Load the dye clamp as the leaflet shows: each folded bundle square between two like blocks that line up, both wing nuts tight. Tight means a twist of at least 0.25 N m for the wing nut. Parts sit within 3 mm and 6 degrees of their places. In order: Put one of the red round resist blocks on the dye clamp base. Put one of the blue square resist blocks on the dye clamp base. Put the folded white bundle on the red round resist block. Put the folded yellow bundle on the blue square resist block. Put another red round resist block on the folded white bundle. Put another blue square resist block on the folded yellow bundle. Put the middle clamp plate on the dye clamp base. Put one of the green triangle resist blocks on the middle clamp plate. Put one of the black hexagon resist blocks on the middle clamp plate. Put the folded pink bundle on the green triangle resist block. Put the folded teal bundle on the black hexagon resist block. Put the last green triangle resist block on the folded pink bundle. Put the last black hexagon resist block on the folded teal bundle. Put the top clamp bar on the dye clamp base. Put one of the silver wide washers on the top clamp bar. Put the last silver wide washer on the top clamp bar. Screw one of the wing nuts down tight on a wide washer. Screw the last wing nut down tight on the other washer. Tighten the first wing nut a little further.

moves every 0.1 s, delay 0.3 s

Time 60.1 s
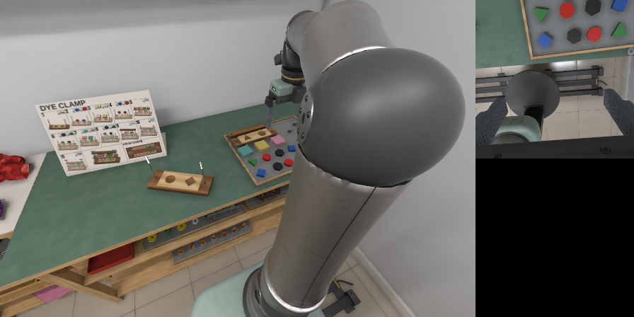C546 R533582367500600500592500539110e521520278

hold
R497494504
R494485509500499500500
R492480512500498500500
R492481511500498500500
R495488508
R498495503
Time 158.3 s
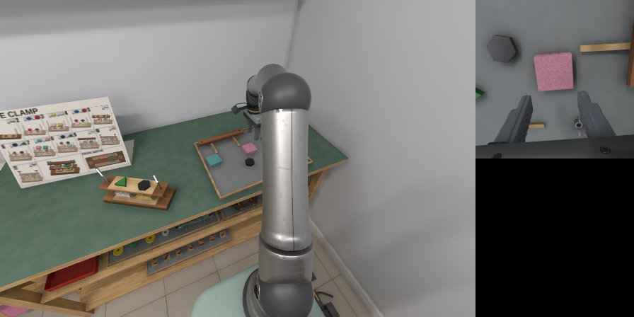C546 R514634415500600500455499589051e519543330

R496532498
R498523499
R500512500
R500504500
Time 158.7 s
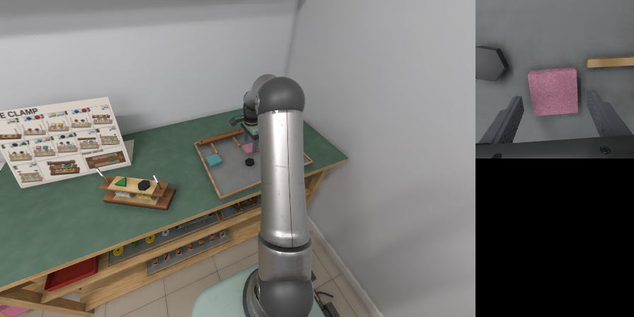C546 R512649414500600500455500589072e518547334

hold
hold
R500500500500500500480
hold
hold
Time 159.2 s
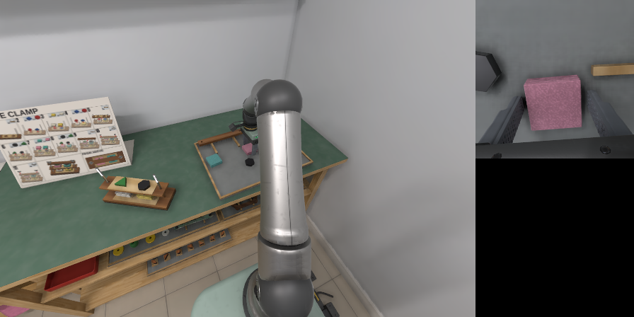C546 R511653414500600500455500589072e518549336

hold
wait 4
R500498500500500500492
R500491500
R500482500
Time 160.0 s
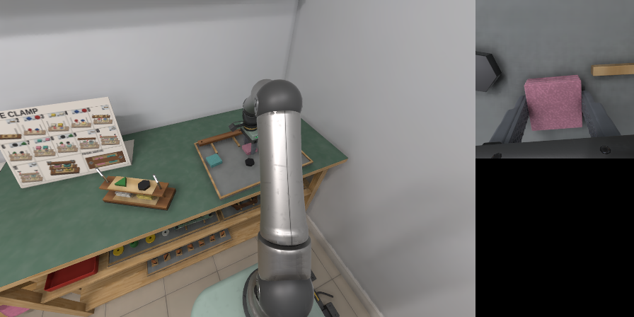C546 R511653414500600500455500589057e518549336

R500475500
R500472500
R500475500
R500483500
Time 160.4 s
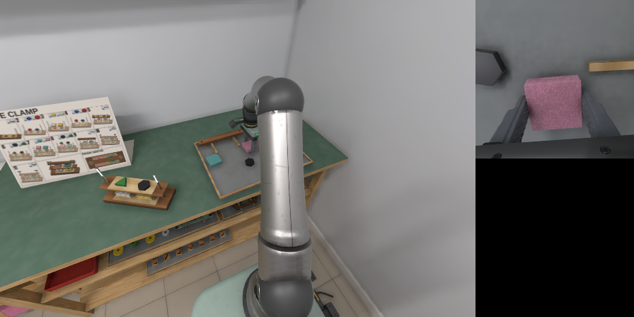C546 R511648414500600500455500589057e518547335

R500492500
R500498500
hold
hold
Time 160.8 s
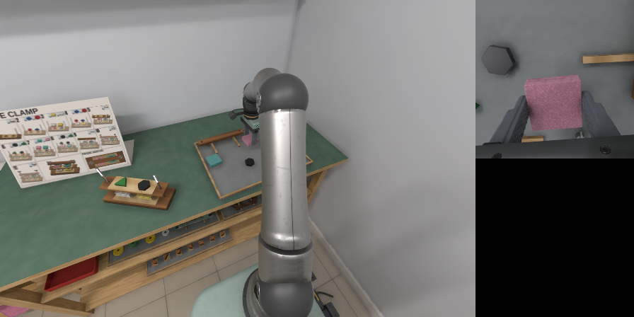C546 R511638414500600500455499589057e518544331

R490496495500501500500
R478492489500503500500
R467488482500505499500
R460487479500506500500
R455485476500506500500
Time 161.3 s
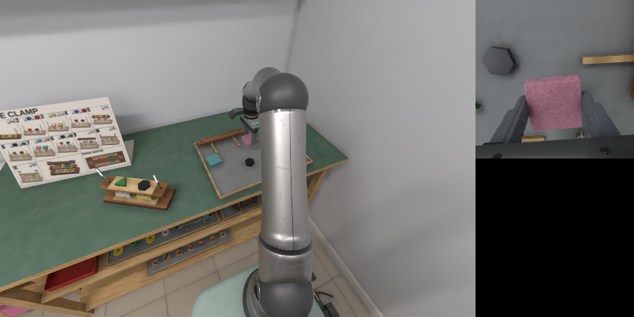C546 R510638413499600500456500590057e517543330

R454484476499506500500
R454484476499507500500
R455485476500507500500
R455484476500506500500
